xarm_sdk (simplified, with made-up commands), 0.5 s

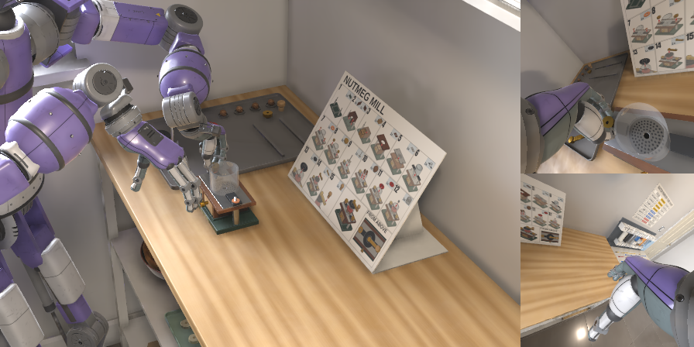R 458 -155 315, 0 0 -100, 100 0 0, 96, tips 15 -12 123, 21 106 124, 4 106 125, -13 107 122. L 349 284 92, 1 0 -100, -6 -100 0, 21, tips 15 -30 124, 24 -64 125, 6 -67 126, -10 -40 65. Base. Camera 1050 -1220 1120, -31 79 -54, 93 36 0
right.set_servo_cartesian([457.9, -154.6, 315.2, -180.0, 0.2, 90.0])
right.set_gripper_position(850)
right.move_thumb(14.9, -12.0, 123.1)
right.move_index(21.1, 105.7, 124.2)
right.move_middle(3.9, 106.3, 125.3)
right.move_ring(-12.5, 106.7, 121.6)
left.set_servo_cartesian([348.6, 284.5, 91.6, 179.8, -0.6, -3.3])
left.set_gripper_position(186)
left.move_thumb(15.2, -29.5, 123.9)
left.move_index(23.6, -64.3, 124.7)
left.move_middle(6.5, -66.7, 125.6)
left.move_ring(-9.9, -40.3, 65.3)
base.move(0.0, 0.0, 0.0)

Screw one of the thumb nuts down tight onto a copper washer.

right.set_servo_cartesian([457.3, -154.5, 315.3, -180.1, 0.1, 90.1])
left.set_servo_cartesian([347.1, 285.0, 91.0, 180.2, -0.2, -40.4])
left.set_gripper_position(37)
left.move_thumb(16.0, -41.7, 120.3)
left.move_index(22.4, -58.3, 122.7)
left.move_middle(5.6, -58.8, 122.2)
left.move_ring(-9.9, -40.4, 59.1)
base.move(0.0, -0.1, 0.0)
